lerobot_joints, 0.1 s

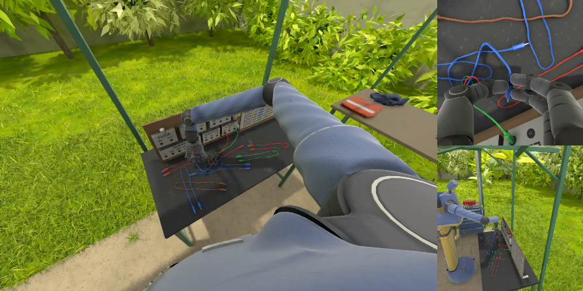R joints 78 31 -105 96 -69 -13 92, 728 -127 78, 1 0 -100, 47 88 1, 3, tips 0 -15 158, 15 9 160, -15 12 160. Torso joints 916. Base. Head -23 49. Camera 130 -37 909, 60 -26 -76, -40 -92 0
{"j1.pos": 78.2, "j2.pos": 30.7, "j3.pos": -105.3, "j4.pos": 95.7, "j5.pos": -69.2, "j6.pos": -12.9, "j7.pos": 92.3, "grip.pos": 2, "thumb_x.pos": 0.0, "thumb_y.pos": -14.6, "thumb_z.pos": 158.4, "index_x.pos": 15.2, "index_y.pos": 9.0, "index_z.pos": 159.6, "middle_x.pos": -15.2, "middle_y.pos": 12.0, "middle_z.pos": 160.0, "t1.pos": 916.4, "forward.pos": 0.0, "left.pos": 0.0, "turn_left.pos": 0.0, "pan.pos": -23.3, "tilt.pos": 48.8}

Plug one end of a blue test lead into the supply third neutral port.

{"j1.pos": 81.4, "j2.pos": 30.5, "j3.pos": -105.1, "j4.pos": 97.9, "j5.pos": -71.7, "j6.pos": -10.9, "j7.pos": 89.3, "grip.pos": 0, "thumb_x.pos": 0.0, "thumb_y.pos": -9.4, "thumb_z.pos": 155.8, "index_x.pos": 15.2, "index_y.pos": 6.4, "index_z.pos": 157.8, "middle_x.pos": -15.2, "middle_y.pos": 6.4, "middle_z.pos": 158.0, "t1.pos": 915.0, "forward.pos": 0.0, "left.pos": 0.0, "turn_left.pos": 0.0, "pan.pos": -23.2, "tilt.pos": 48.8}
